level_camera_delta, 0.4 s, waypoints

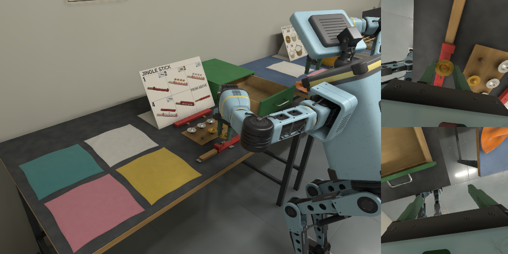R 708 519 1553, 0 100 0, 76 0 65, 110. L 173 679 1081, 0 100 0, -69 0 72, 42. Base. Camera 749, 2 51 86, 100 -3 0

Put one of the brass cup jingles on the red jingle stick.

R500500500 L499519500500500500495
